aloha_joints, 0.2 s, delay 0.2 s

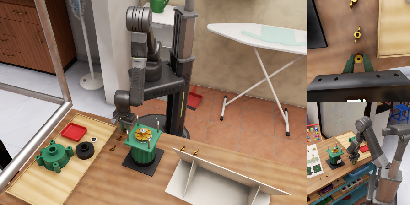R joints -58 49 104 0 27 13, 331 318 15, 0 0 -100, 70 -71 0, 24. Torso joints 483. Base. Camera 552 1203 1037, -29 -68 -67, -92 38 2
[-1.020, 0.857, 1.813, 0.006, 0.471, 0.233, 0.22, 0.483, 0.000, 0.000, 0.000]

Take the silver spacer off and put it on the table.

[-1.018, 0.854, 1.811, 0.007, 0.475, 0.231, 0.40, 0.483, 0.000, 0.000, 0.000]
